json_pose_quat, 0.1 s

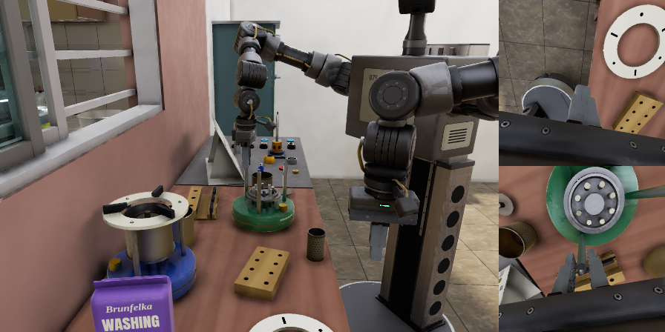R 487 -232 180, 0 0 -100, 59 80 0, 19. L 499 371 182, -1 0 -100, 81 -59 0, 0. Base. Camera 956 796 542, -40 -86 -31, -91 42 0
{"right": {"position": [0.487, -0.232, 0.180], "rotation": [0.000, -0.313, -0.950, -0.001], "gripper": 0.019}, "left": {"position": [0.499, 0.371, 0.182], "rotation": [0.000, -0.892, -0.452, 0.003], "gripper": 0.000}, "base": [0.000, 0.000, 0.000]}

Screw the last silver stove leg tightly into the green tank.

{"right": {"position": [0.488, -0.232, 0.181], "rotation": [0.000, -0.216, -0.976, 0.000], "gripper": 0.010}, "left": {"rotation": [0.000, -0.892, -0.452, 0.004]}}
